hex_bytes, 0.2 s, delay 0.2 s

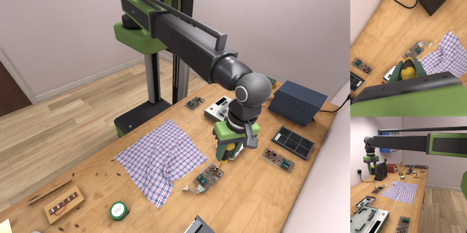R 175 470 303, 0 100 0, -98 0 -21, 33. Camera 646, 2 70 71, 100 -3 0

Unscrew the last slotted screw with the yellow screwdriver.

7FE7FD7FD7FB802A6BCA2
